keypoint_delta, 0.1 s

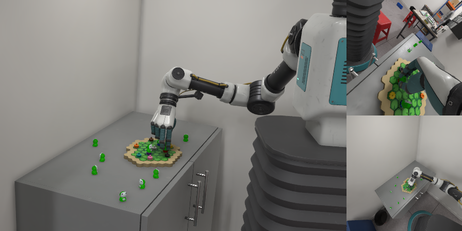R 18 568 1425, 0 100 0, -18 0 -98, 9, tips 15 33 124, 23 55 125, 6 58 124, -10 43 56, -22 42 51. Base. Camera 607, 2 31 95, 100 -7 0

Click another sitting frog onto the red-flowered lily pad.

R500499501500501504499501496t500498500i500502500m500502500r500500500l500500500 B500500500
